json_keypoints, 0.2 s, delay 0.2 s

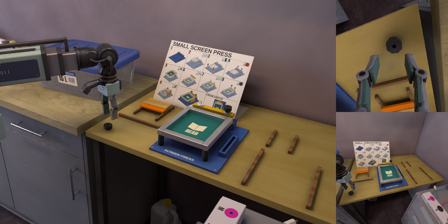R 455 -321 70, 1 -1 -100, 30 95 -1, 44. Base. Camera -400 -1052 644, 78 44 -45, 51 -86 4
{"arm": {"points": [454.4, -319.6, 190.3, 445.6, -351.2, 70.5, 464.9, -290.2, 70.1]}, "base": [0.0, 0.0, 0.000]}

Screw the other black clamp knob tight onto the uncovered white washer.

{"arm": {"points": [449.3, -312.1, 187.4, 442.4, -343.3, 67.4, 456.8, -281.0, 67.4]}, "base": [0.0, -0.1, 0.000]}
